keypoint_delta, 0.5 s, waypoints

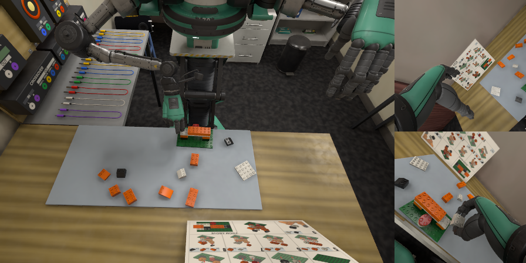R -55 625 415, -1 100 -1, 16 -1 -99, 26, tips 15 26 124, 24 67 125, 6 67 125, -10 42 56, -22 41 51. L 288 253 308, 0 100 0, 28 0 96, 96, tips 15 12 123, 21 -106 124, 4 -106 125, -13 -107 122, -28 -104 102. Base. Camera 739, 2 85 53, 100 -3 0

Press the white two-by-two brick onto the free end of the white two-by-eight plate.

R510523503509500486491501515t502525492i499487496m499488495r500499501l500500500 L500500500499501501501500500 B500500500
